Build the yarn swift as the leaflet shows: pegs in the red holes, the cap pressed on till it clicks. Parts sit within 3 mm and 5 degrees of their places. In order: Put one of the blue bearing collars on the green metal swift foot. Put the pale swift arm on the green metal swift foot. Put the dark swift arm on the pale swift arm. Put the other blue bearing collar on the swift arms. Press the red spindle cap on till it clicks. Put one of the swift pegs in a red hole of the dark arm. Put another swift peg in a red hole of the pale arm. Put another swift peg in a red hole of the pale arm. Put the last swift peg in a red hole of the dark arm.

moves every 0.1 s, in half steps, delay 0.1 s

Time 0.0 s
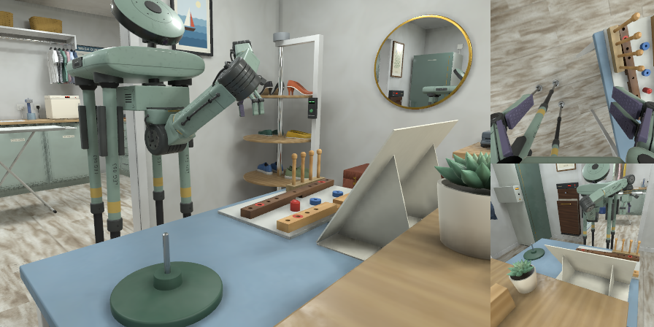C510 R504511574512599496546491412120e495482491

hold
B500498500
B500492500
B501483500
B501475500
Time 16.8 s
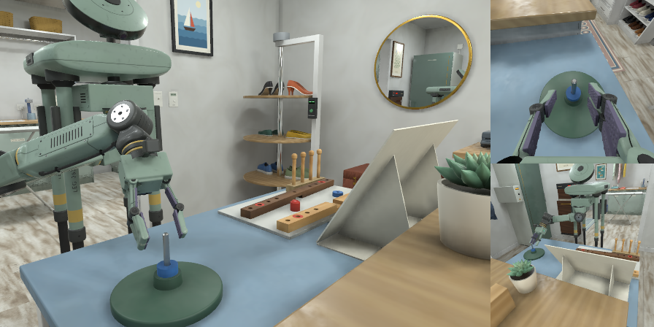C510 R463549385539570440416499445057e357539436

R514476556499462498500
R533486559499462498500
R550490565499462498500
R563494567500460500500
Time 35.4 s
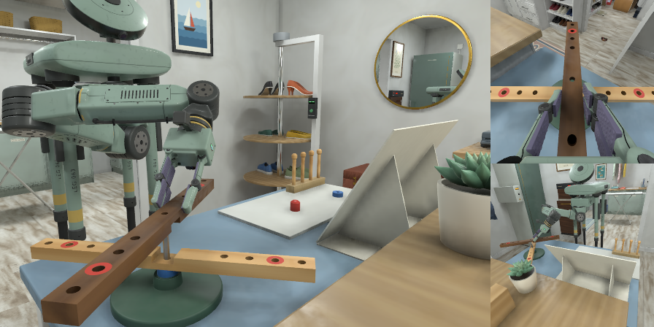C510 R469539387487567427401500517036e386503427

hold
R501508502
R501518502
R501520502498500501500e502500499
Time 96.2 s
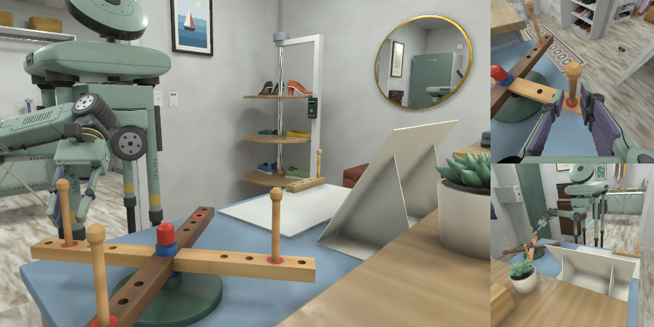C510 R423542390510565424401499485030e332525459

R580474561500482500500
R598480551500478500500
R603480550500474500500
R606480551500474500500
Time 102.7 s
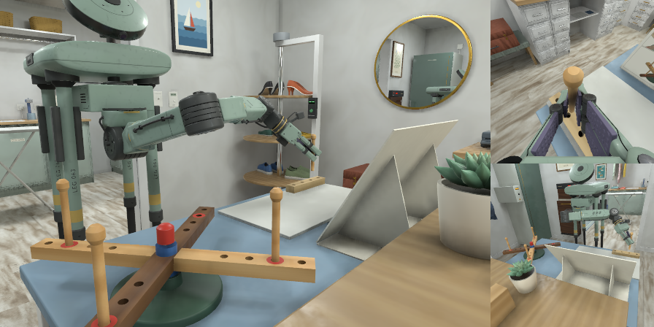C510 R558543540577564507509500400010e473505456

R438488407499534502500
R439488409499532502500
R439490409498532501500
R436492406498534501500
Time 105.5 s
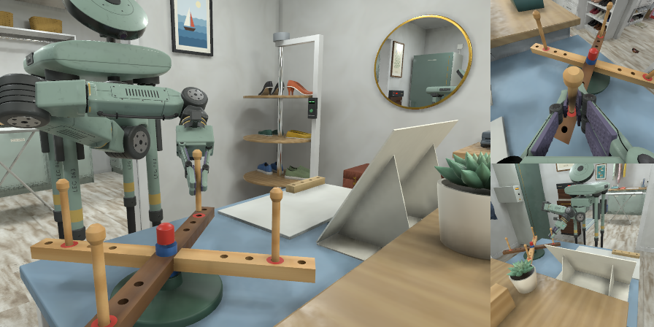C510 R474539420515564425402498479010e382497430

hold
R499506498
R501510498
R502510499
R500508500
R498508501
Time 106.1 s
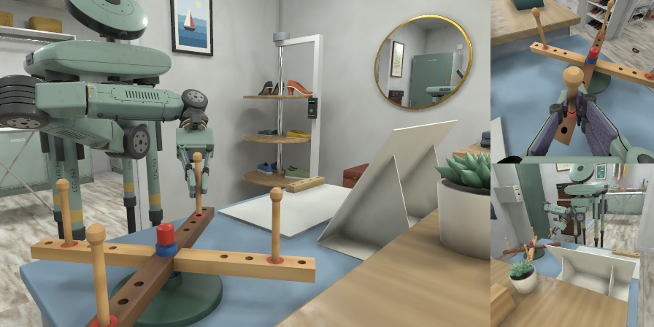C510 R474541420515564425402498479010e383498430

R500508500
R500512500
R500514500
R500516500
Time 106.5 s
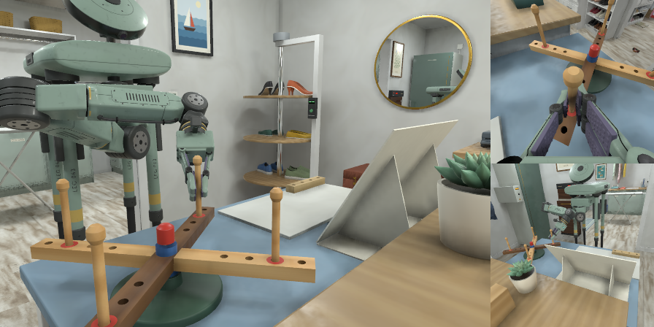C510 R474542420515564425402498479010e383499429

R500516500
hold
R500504500
hold
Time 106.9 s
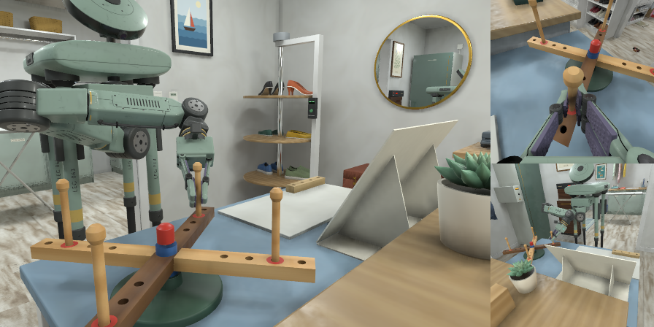C510 R474546420515564425402498479010e383500429

hold
R500500500500500500517
hold
hold
hold
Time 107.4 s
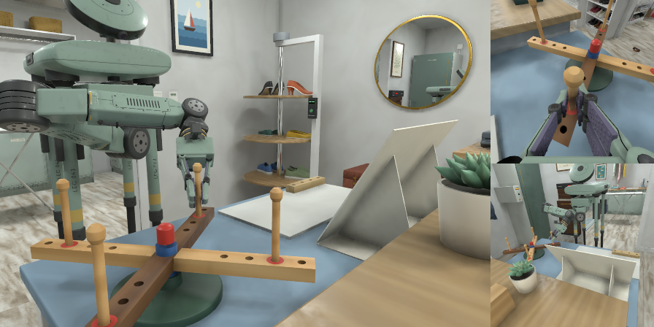C510 R474546420515564425402498479016e383500429

hold
hold
hold
hold
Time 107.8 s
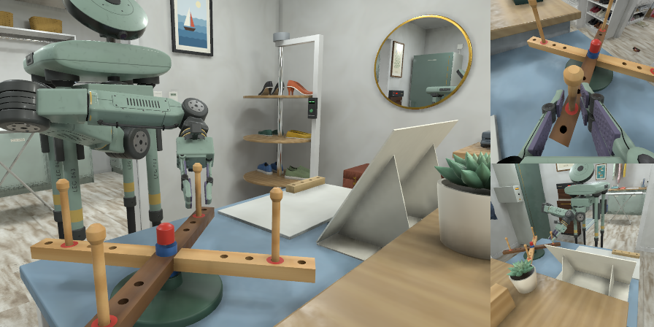C510 R474546420515564425402498479028e383500429

hold
R494484529500500500540
R487466558500500500540
R486440568500500500540
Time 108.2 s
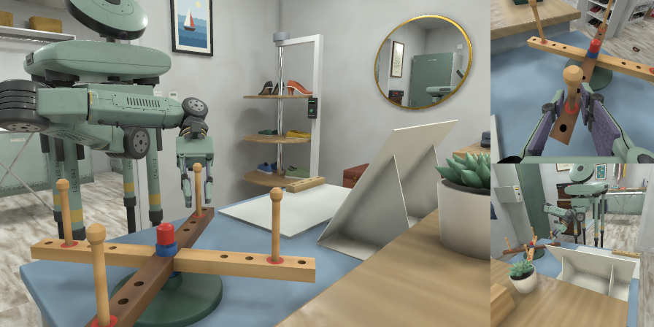C510 R474544422515564425402499479028e383499429

R486424562500500500537
R490428546
R494442531
R498468513
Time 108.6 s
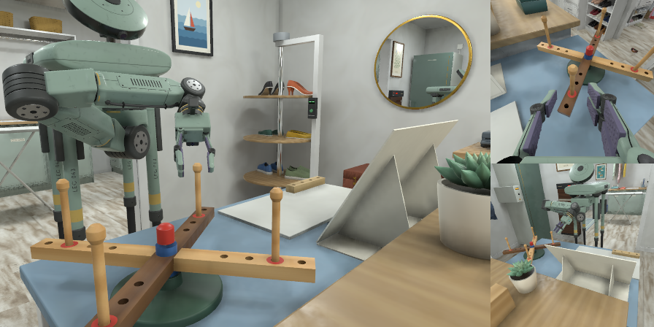C510 R471530435516564425402499479058e386492431

R499490502
hold
hold
hold
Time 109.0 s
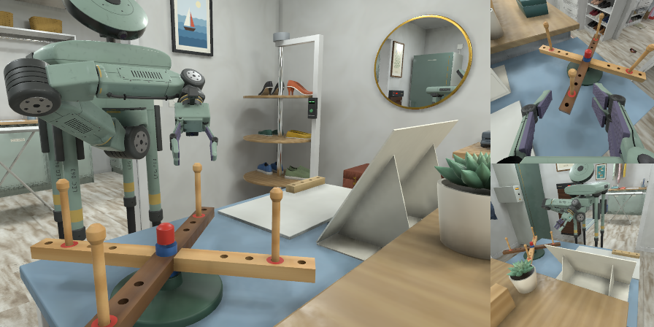C510 R471526437515564425402499479070e387490432

hold
hold
hold
hold
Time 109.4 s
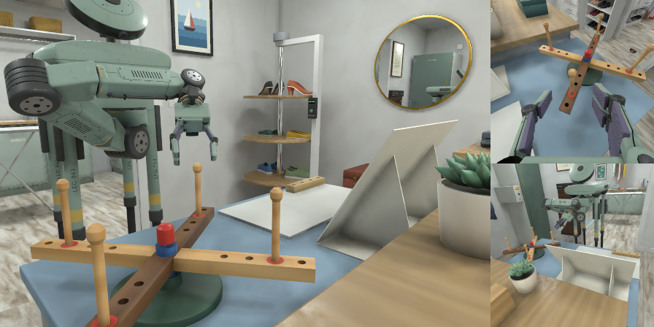C510 R471526437515564425402499479070e387490432

hold
hold
hold
hold
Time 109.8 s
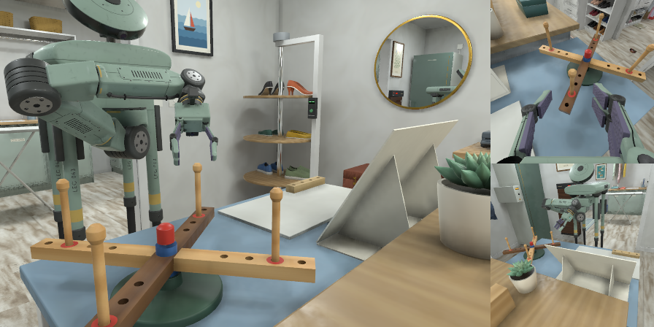C510 R471526437515564425402499479070e387490432

done
